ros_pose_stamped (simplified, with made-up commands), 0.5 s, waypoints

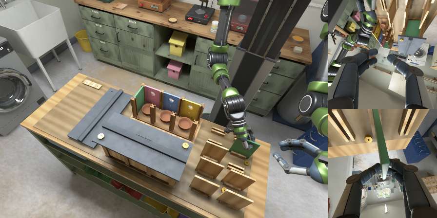R 456 195 149, -21 61 -76, -97 -24 8, 3, tips 0 -10 145, 12 10 147, -12 10 146. L 635 236 423, -30 -76 -58, 95 -18 -25, 21, tips 0 20 146, 12 -18 146, -12 -19 146. Base. Camera 1060 54 936, -53 -33 -78, -56 82 4
right_pose: {position: {x: 0.4561, y: 0.1951, z: 0.1486}, orientation: {x: -0.730, y: 0.590, z: 0.293, w: 0.183}}
right_gripper: {position: 0.0027}
right_thumb: {thumb_x: 0.0000, thumb_y: -0.0097, thumb_z: 0.1446}
right_index: {index_x: 0.0115, index_y: 0.0099, index_z: 0.1466}
right_middle: {middle_x: -0.0115, middle_y: 0.0104, middle_z: 0.1460}
left_pose: {position: {x: 0.6348, y: 0.2356, z: 0.4233}, orientation: {x: 0.647, y: 0.609, z: -0.413, w: 0.197}}
left_gripper: {position: 0.0212}
left_thumb: {thumb_x: 0.0000, thumb_y: 0.0198, thumb_z: 0.1456}
left_index: {index_x: 0.0115, index_y: -0.0183, index_z: 0.1464}
left_middle: {middle_x: -0.0115, middle_y: -0.0187, middle_z: 0.1465}
base: {forward: 0.0000, left: 0.0000, turn_left: 0.000}

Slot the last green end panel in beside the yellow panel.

right_pose: {position: {x: 0.4622, y: 0.1616, z: 0.2152}, orientation: {x: -0.664, y: 0.662, z: 0.279, w: 0.208}}
right_gripper: {position: 0.0000}
right_thumb: {thumb_x: 0.0000, thumb_y: 0.0034, thumb_z: 0.1380}
right_index: {index_x: 0.0115, index_y: -0.0019, index_z: 0.1414}
right_middle: {middle_x: -0.0115, middle_y: -0.0001, middle_z: 0.1415}
left_pose: {position: {x: 0.6346, y: 0.2354, z: 0.4235}, orientation: {x: 0.647, y: 0.610, z: -0.413, w: 0.197}}
left_gripper: {position: 0.0213}
left_thumb: {thumb_x: 0.0000, thumb_y: 0.0197, thumb_z: 0.1456}
left_index: {index_x: 0.0115, index_y: -0.0187, index_z: 0.1465}
left_middle: {middle_x: -0.0115, middle_y: -0.0185, middle_z: 0.1466}
base: {forward: 0.0000, left: 0.0001, turn_left: 0.000}
